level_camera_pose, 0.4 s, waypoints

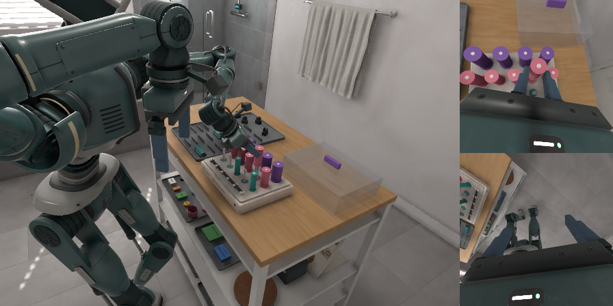R -89 283 463, 0 100 0, -18 0 -98, 110. L 105 505 820, 67 71 19, 27 0 -96, 28. Base. Camera 662, 2 53 85, 100 -5 0
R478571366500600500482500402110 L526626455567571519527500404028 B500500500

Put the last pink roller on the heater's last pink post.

L526636455567571519526500404000
